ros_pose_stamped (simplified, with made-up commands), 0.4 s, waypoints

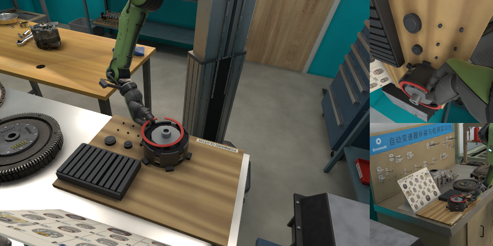R 107 -453 95, 96 21 15, 16 -2 -99, 0, tips 16 41 124, 23 54 125, 7 53 124, -10 43 56. Base. Camera 654 -703 617, -61 44 -66, 53 84 7
pose: {position: {x: 0.1067, y: -0.4531, z: 0.0946}, orientation: {x: -0.518, y: 0.394, z: -0.491, w: 0.579}}
gripper: {position: 0.0000}
thumb: {thumb_x: 0.0156, thumb_y: 0.0407, thumb_z: 0.1242}
index: {index_x: 0.0232, index_y: 0.0538, index_z: 0.1248}
middle: {middle_x: 0.0069, middle_y: 0.0530, middle_z: 0.1242}
ring: {ring_x: -0.0099, ring_y: 0.0431, ring_z: 0.0557}
base: {forward: 0.0000, left: 0.0000, turn_left: 0.000}

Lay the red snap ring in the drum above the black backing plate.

pose: {position: {x: 0.1063, y: -0.4521, z: 0.0885}, orientation: {x: -0.516, y: 0.400, z: -0.494, w: 0.574}}
thumb: {thumb_x: 0.0156, thumb_y: 0.0467, thumb_z: 0.1222}
index: {index_x: 0.0231, index_y: 0.0515, index_z: 0.1237}
middle: {middle_x: 0.0069, middle_y: 0.0509, middle_z: 0.1231}
ring: {ring_x: -0.0099, ring_y: 0.0432, ring_z: 0.0557}
base: {forward: -0.0001, left: 0.0000, turn_left: 0.000}
